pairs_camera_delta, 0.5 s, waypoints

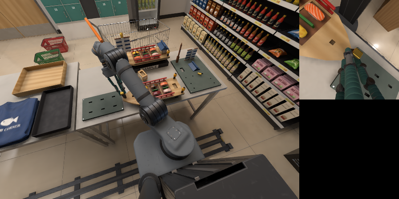R -196 -53 771, 34 83 45, 13 44 -89, 25. Base. Camera 726, 0 -53 -85

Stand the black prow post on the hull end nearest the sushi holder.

position x=+0 y=+6 z=+9 rotation rx=+0.0 ry=+0.0 rz=+0.0 grip=-25 | base forward=+0 left=+0 turn_left=+0.0
